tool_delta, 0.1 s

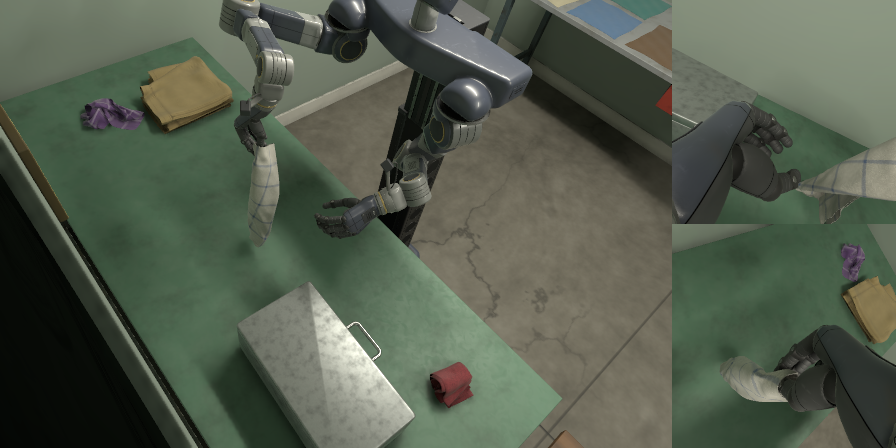R -107 884 862, 31 93 -22, -85 37 39, 0, tips 15 49 121, 20 59 126, 4 53 123, -13 50 122, -28 53 109. L 63 975 750, -82 44 36, 40 0 91, 28, tips 14 -26 125, 21 -68 126, 4 -69 126, -13 -69 122, -28 -71 109. Base. Camera 2041, 8 80 59, 100 -10 0

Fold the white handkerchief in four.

R506502501505503510500t504518490i499481492m500496498r500500500l500501500 L504502498504500498501t501501500i500500500m500500500r500500500l500500500 B500500500
